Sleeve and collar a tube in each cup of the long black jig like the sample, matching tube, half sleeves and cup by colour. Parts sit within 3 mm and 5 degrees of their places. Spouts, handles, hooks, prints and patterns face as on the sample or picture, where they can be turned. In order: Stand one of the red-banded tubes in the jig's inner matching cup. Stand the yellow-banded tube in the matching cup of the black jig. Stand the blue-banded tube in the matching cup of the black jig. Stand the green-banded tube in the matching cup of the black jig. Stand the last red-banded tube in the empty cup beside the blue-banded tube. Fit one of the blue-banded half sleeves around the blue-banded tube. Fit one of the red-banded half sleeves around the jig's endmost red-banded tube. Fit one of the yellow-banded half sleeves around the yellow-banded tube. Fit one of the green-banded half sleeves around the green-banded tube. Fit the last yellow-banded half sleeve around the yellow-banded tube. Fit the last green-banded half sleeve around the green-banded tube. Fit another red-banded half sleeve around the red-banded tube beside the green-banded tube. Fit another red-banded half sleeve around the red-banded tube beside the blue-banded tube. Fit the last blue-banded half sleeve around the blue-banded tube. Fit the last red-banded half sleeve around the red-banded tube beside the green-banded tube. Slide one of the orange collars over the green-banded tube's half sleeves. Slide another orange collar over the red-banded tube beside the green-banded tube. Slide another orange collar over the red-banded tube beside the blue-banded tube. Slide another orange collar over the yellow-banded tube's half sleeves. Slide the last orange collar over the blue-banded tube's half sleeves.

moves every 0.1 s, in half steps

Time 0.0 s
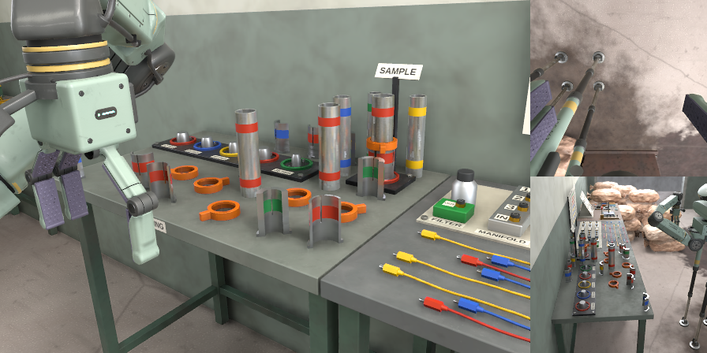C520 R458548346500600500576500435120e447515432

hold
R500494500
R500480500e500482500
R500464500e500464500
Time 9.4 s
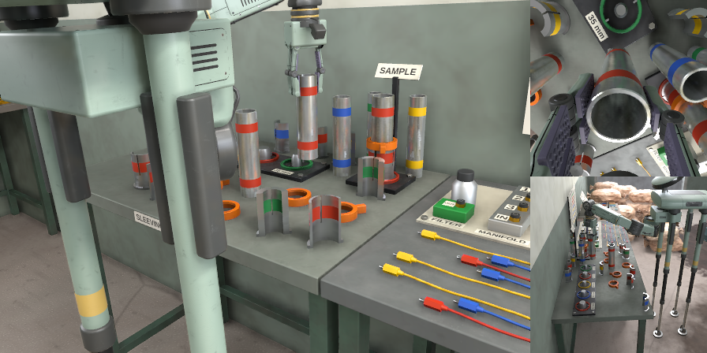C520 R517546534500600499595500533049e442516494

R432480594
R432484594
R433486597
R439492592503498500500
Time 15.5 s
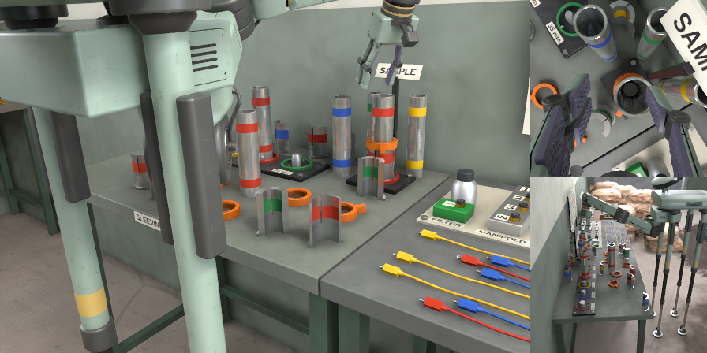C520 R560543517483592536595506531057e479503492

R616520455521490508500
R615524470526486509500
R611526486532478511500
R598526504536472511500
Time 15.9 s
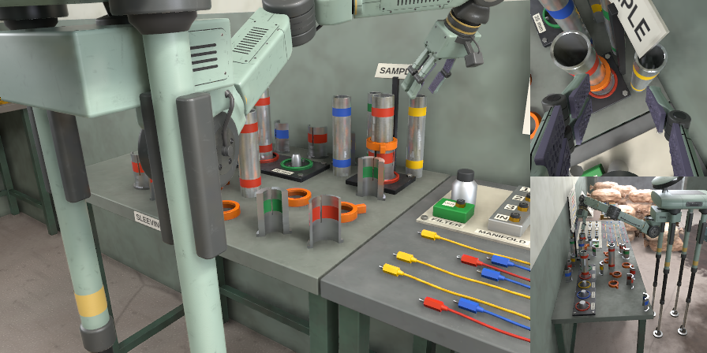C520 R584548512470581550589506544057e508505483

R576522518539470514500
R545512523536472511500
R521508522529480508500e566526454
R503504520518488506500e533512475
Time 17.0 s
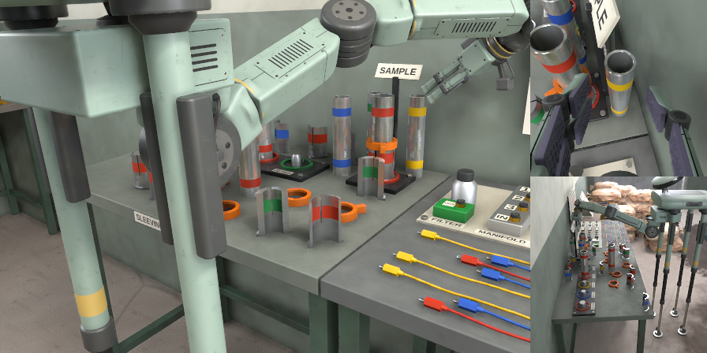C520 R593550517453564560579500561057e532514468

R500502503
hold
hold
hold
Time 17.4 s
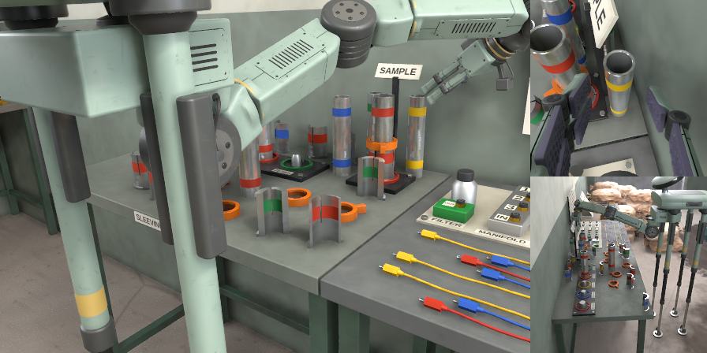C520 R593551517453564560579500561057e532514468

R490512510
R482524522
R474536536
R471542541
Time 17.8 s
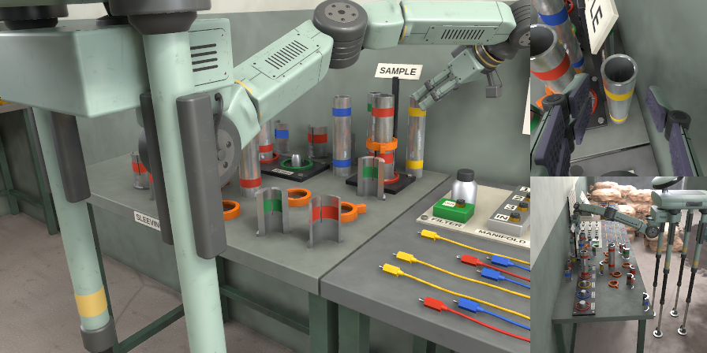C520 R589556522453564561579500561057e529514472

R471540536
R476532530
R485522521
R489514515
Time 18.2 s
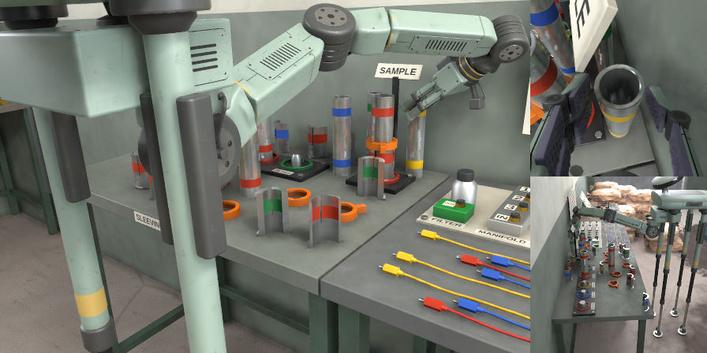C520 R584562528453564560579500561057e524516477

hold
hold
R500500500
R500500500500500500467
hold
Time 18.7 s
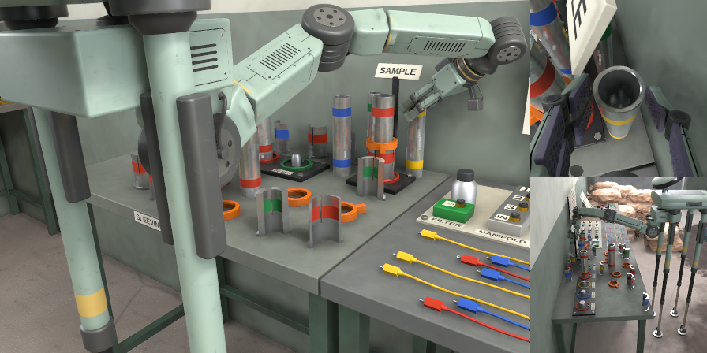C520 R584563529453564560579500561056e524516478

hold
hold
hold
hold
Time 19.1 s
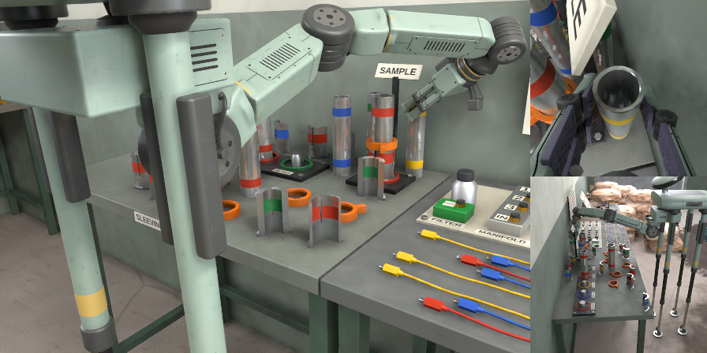C520 R584563529453564560579500561040e524516478

hold
hold
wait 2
R500488500
R500478497
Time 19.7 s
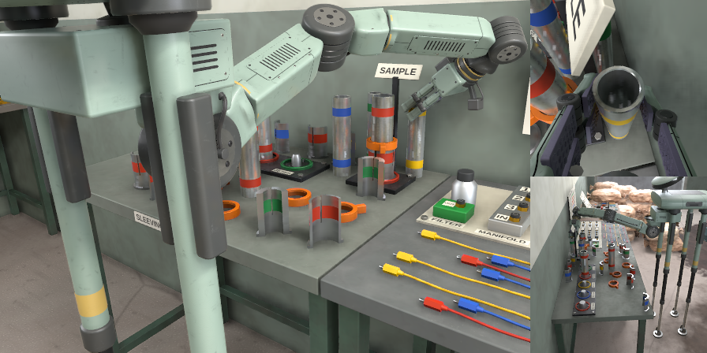C520 R584562529453564560579501561039e524516478

R505468486501506498500
R511468471501512498500
R512472452502522501500
R508476444502530501500
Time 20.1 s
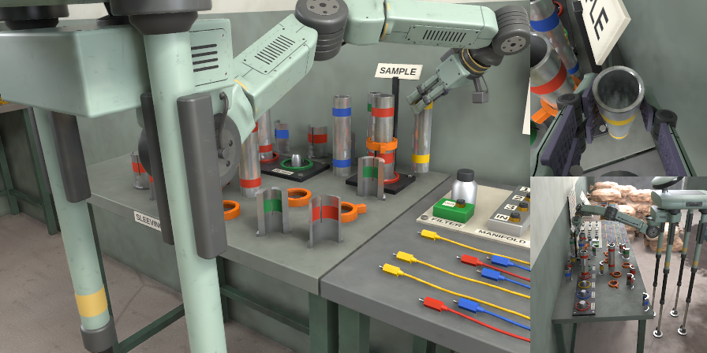C520 R586557522461564566586500551039e521511477

R498474434500540500500
R485470432499544502500
R470462432499546502500e421464527
R461454435499544502500e412492543
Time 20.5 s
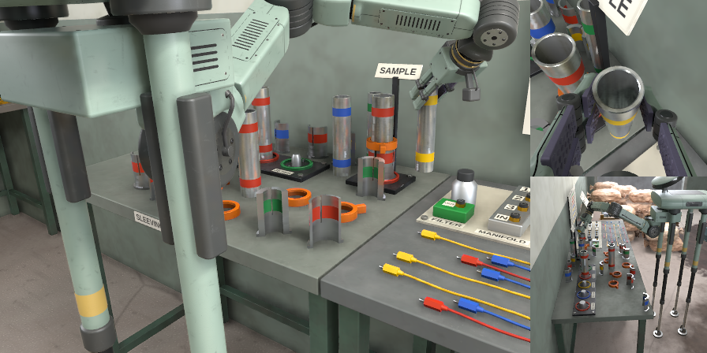C520 R582551508484564575598500521039e507500481

R447444444500542500500e406506548
R436438452502538501500e401494535
R424440465502530501500e398484522
R414446475502526501500e395504526
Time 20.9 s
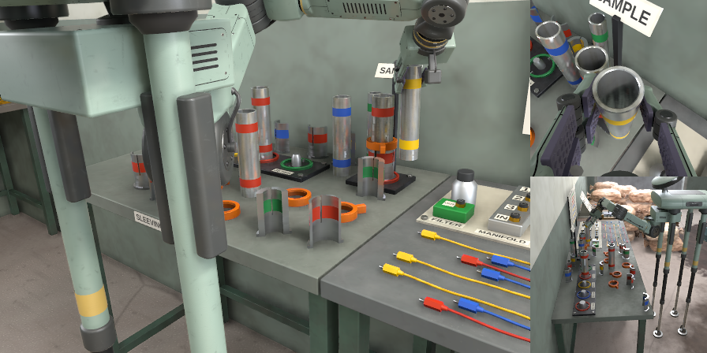C520 R568539498504564577600500494039e486499488

R403454491500518500500e390516526
R395462508500512500500e384516517
R391470525
R388478535e371508491
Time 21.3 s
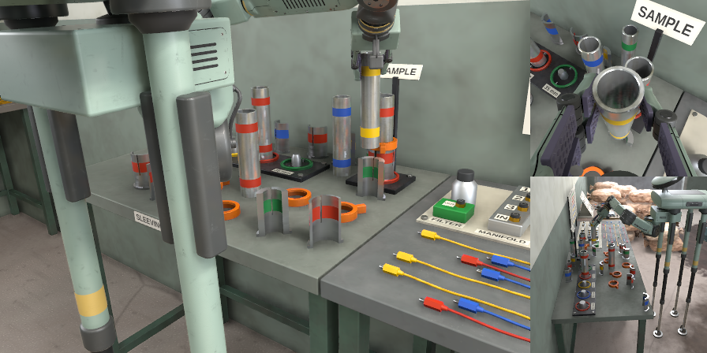C520 R547533500511564576599500486039e462503492

R391486545e370516485
R393490553
R397496561
R400500566500496500500
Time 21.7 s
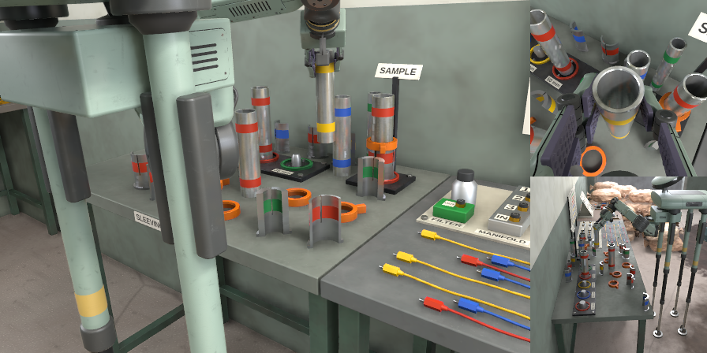C520 R525532512510564576599500486039e435509489

R408502567
R408504569500496500500
R407506574e417558468
R409506575
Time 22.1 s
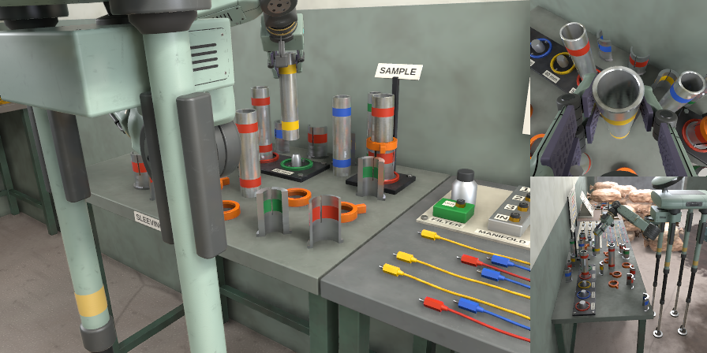C520 R506534528509564576599500488039e416520482

R415508577500498500500
R418510579500496500500
R420510583
R422512584500498500500e468542477
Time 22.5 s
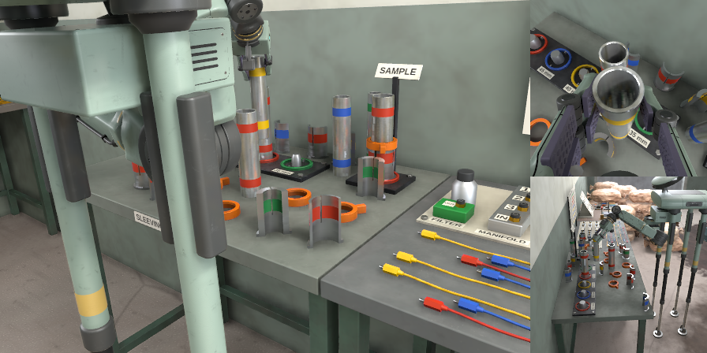C520 R488537545507564576600500490039e404529475

R429512585500498500500e478542486
R434514591e487534493
R441514596
R449518599
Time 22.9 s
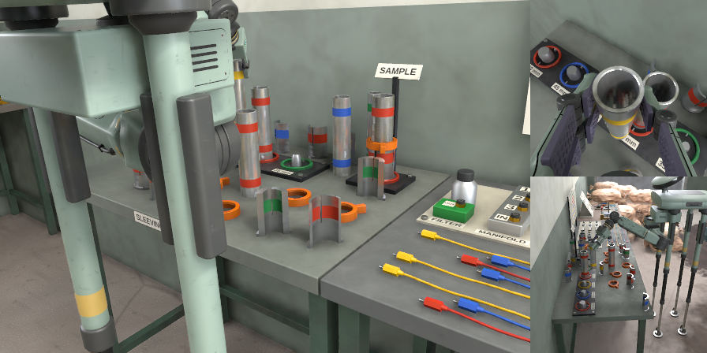C520 R474541565507565576600500491039e400537473

R460520600
R474520595
R484518580
R494518563
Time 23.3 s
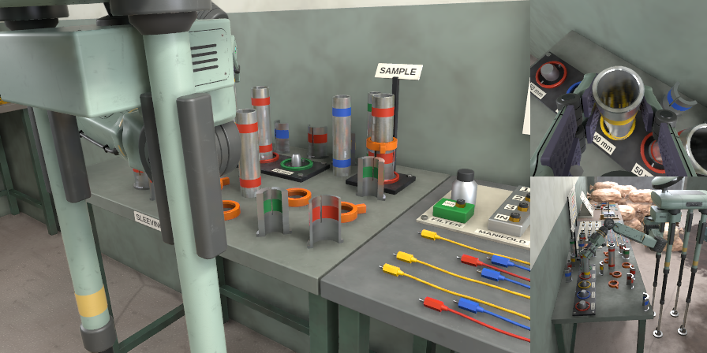C520 R468546584507565576600500491039e404540477

R500518542502502501500
R504514525
R506506509
hold
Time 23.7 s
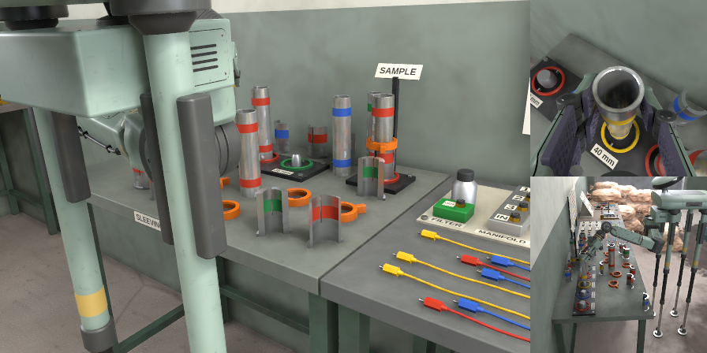C520 R468550589507564576600501490039e406542480

hold
hold
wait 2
R501494498501500498500
R502492497
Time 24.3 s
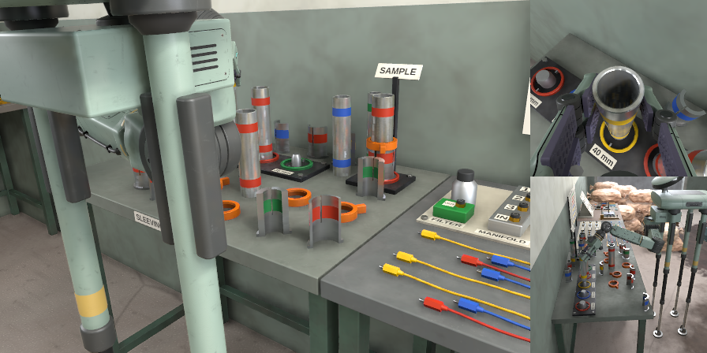C520 R469549589507564576600500490039e406542480

hold
R500494497
hold
hold
R500502497503500500500
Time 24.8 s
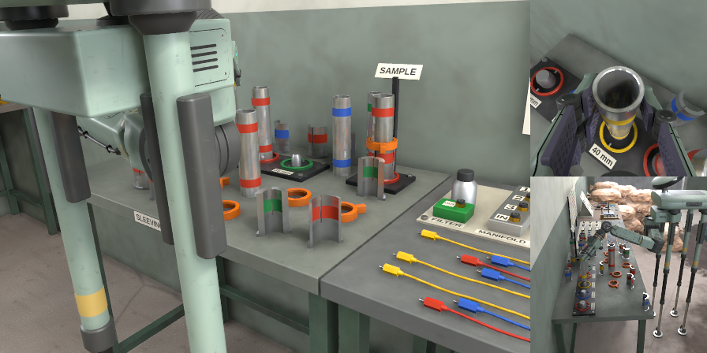C520 R469549588507564576600500490039e406542480

R500506497
R500514497
R500516497e497518498
R500522497
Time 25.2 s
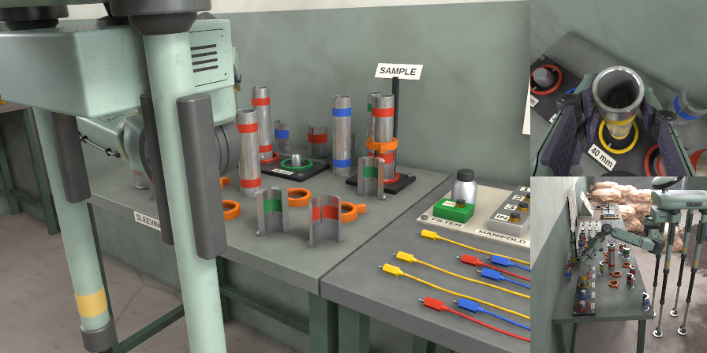C520 R469553588507563577600500490039e406544479

R500524497
R501524498
R498522499
R498516499
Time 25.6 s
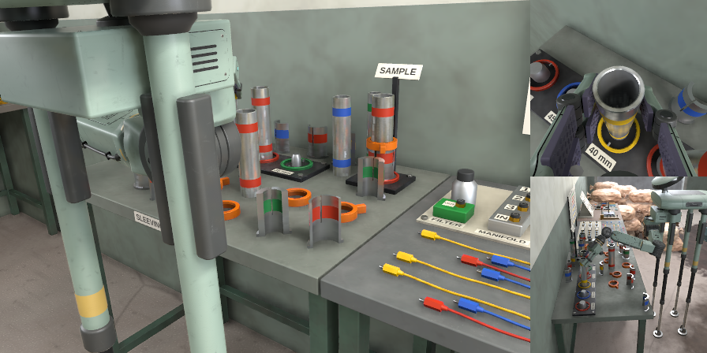C520 R469559588507563577600500490039e405548479

R500508497
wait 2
R500502500
hold
R501496498500500500500
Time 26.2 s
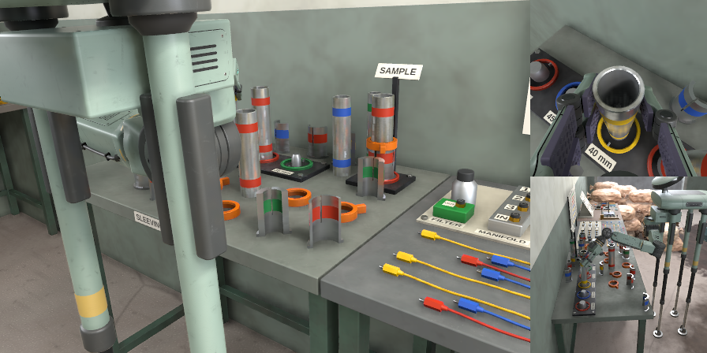C520 R469560588507563577600500490039e405548478

hold
hold
R498496499
hold
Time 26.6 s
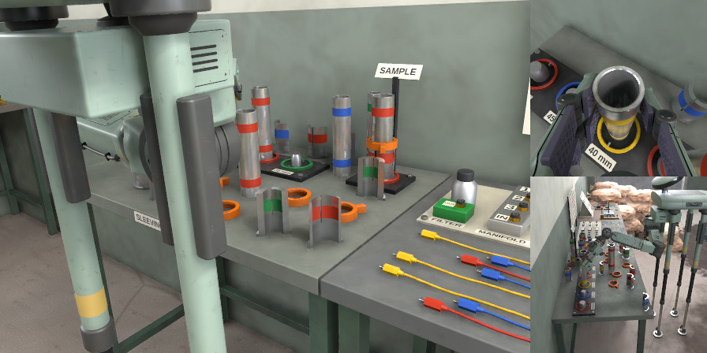C520 R469560588507563577600500490039e405548478

R500496497
R501496498
hold
hold
R500498500500500500514
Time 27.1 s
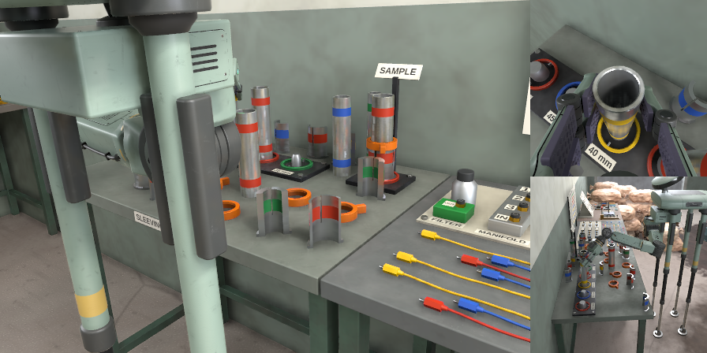C520 R469560588507563577600501490040e405548478

hold
hold
hold
R500502497
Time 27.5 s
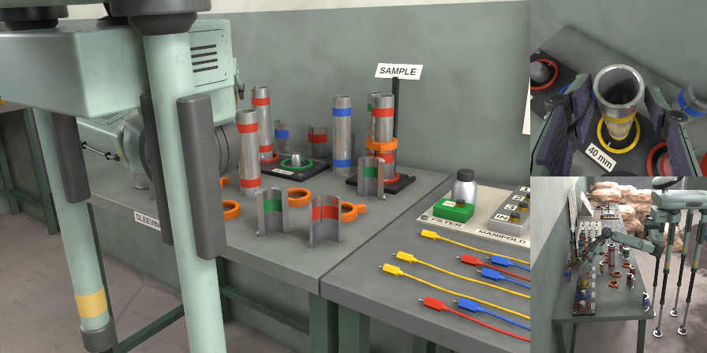C520 R469559588507563577600501490053e405548478

R497492483
R496480468
R497460449
R502444432497500498500
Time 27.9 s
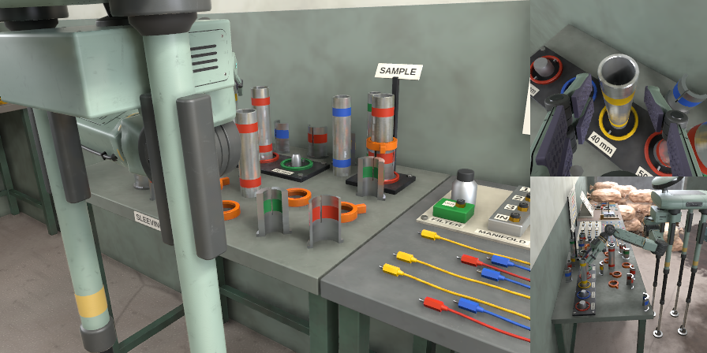C520 R468554580507563577600500490054e402546475

R522436415491498496500
R548438406484496496509
R576450405480496498500e530444524
R591468408476498500500
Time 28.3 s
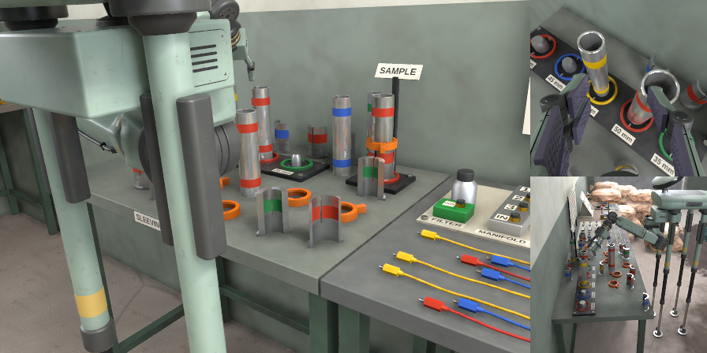C520 R479542561507571570600497493062e402536475

R602480406476500502500
R603486409478502504500
R607488410478502504500
R608492412475502504500e580454546
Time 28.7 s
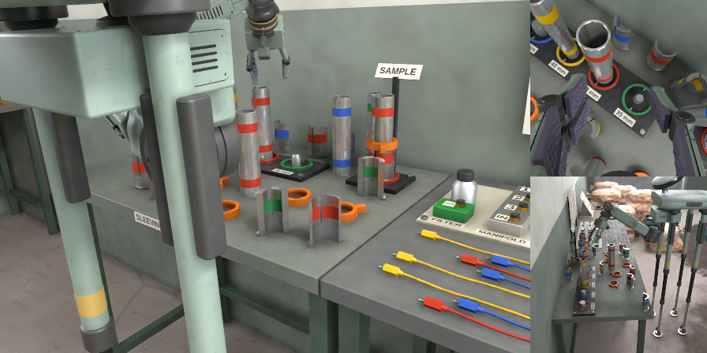C520 R500539542506581558600498493063e414525483

R608494412475504504500e588462546
R609494414478504504500
R606494414478502504500
R606496414478504504500
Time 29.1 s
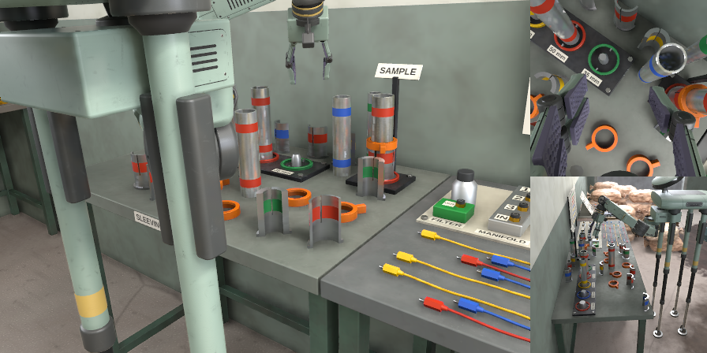C520 R523538523504590544600500491063e433516491

R605496416478504504500
R607496417478504504500
R608496415479504502500
R608498415479504502500
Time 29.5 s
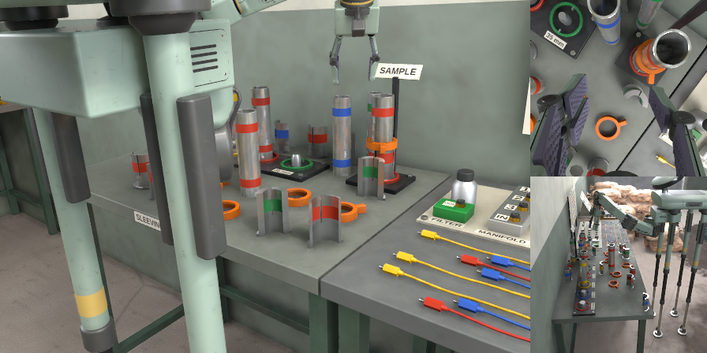C520 R545537505503596529599501488063e456510495

R608498412479504502500
R605496416479506502500
R609496414477506501500
R608498415477504501500
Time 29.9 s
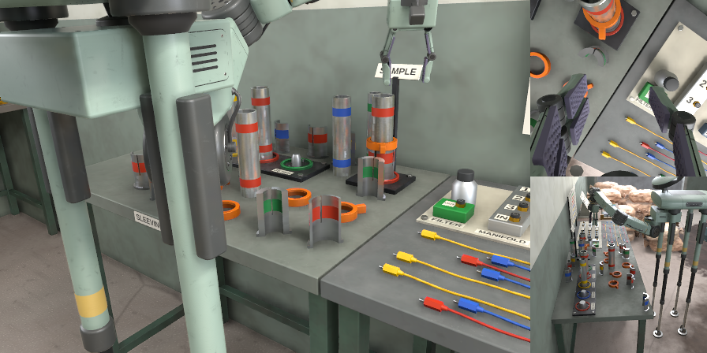C520 R568536487501599513599501485063e481507494

R599498421480504500500
R591496428482504502500
R569498446486502499500
R546500464491502499500
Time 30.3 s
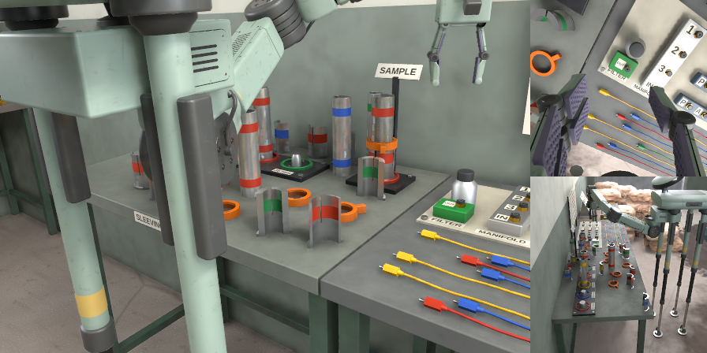C520 R585536473499600501598501483063e501508488

R522500484
hold
hold
hold
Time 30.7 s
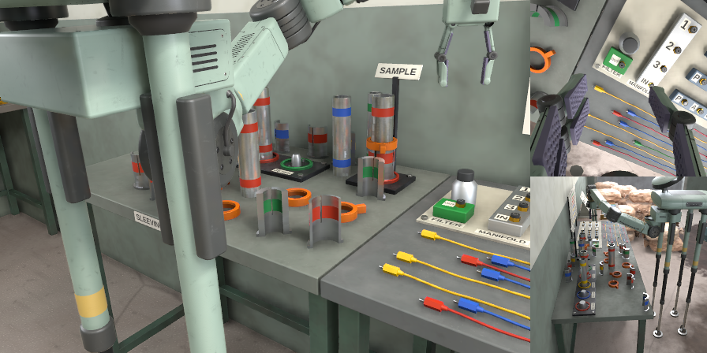C520 R587536472500600501598500482063e504508487

hold
hold
R500502503
hold
R499502502
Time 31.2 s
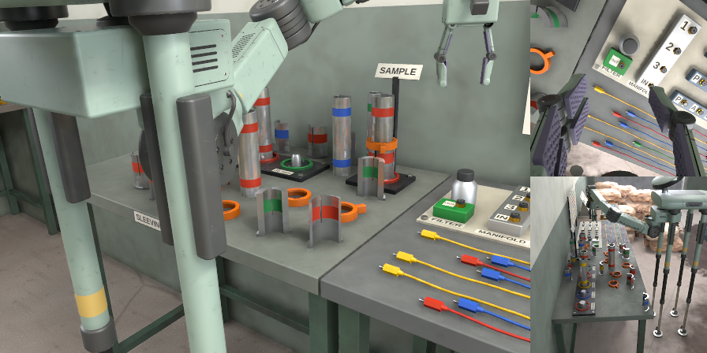C520 R587536472500600501598500482063e504508487

hold
hold
hold
B501503500
B502507500
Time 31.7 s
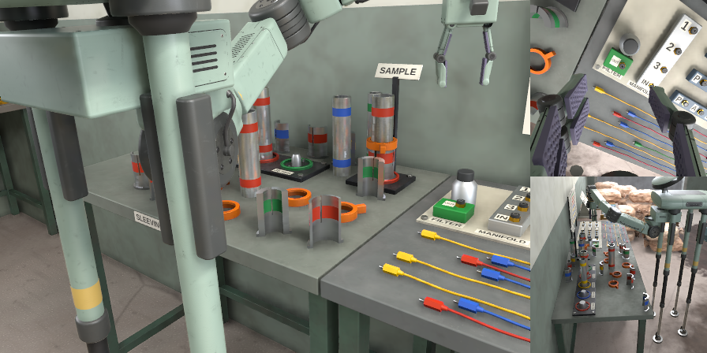C520 R586536473500600501598500482063e504508487

B503513500
B505518500
B506523500
B507527500
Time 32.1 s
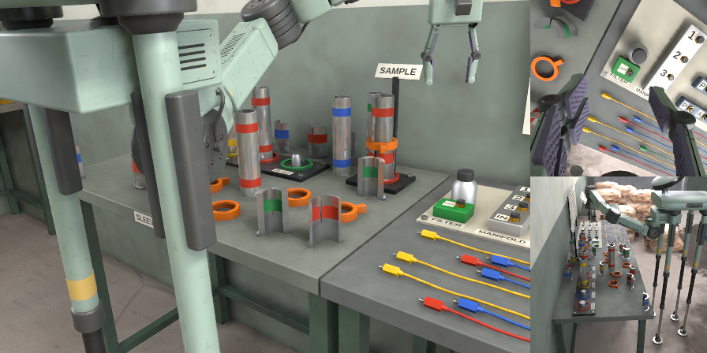C520 R582536480500600501598500482063e499508493

B508531501
B510535501
B511538500
B511540500
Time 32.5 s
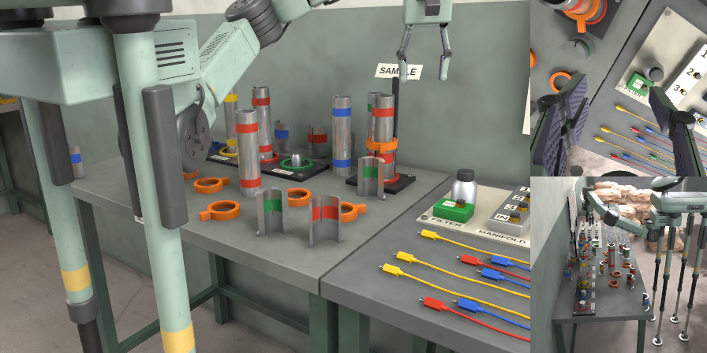C520 R573536493500600501598500482063e491508505

B511543500
B512544501
B512544501
B512544500
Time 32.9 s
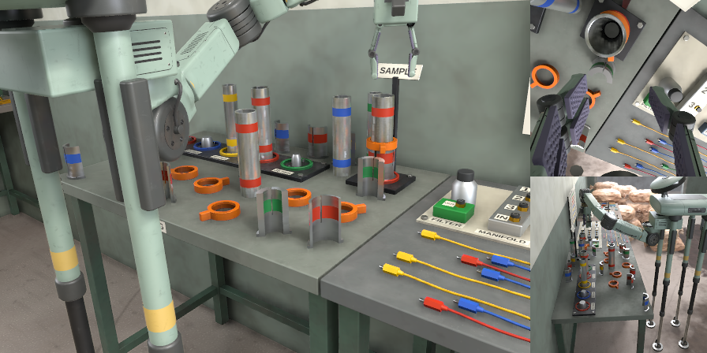C520 R562536509500600501598500482063e480508521

B511543500
B511542500
B511541501
B510538500
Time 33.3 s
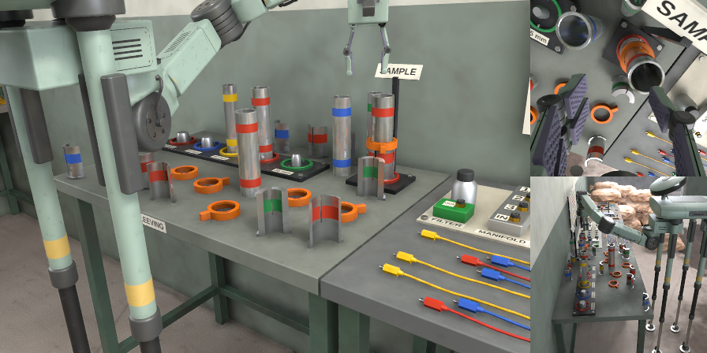C520 R551536524500600501598500482063e469508536

B509535500
B509531500
B508527501
B506523501
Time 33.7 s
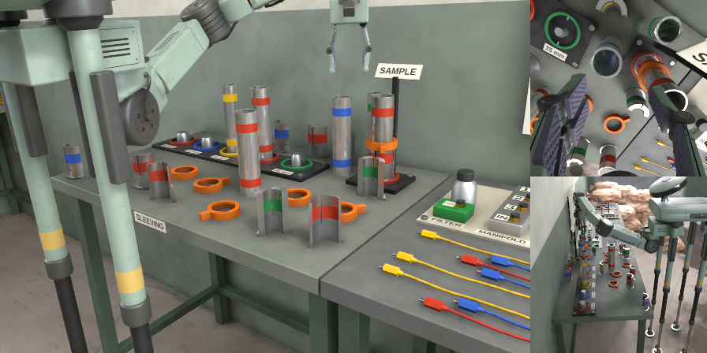C520 R543536535500600501598500483063e461508548

B504518500
B503513500
B502507500
hold
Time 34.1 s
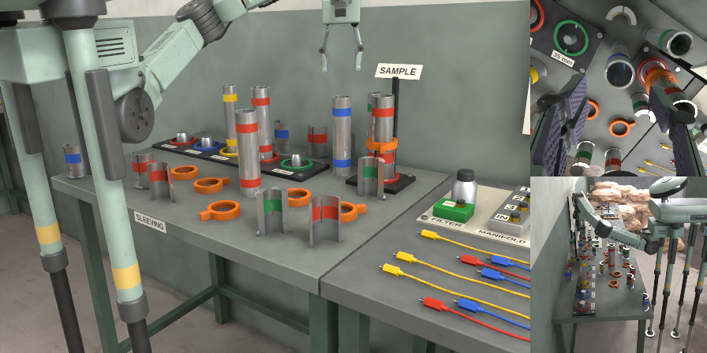C520 R540536539500600500598500483063e457508553

hold
R502518497
R501538498
R503550500
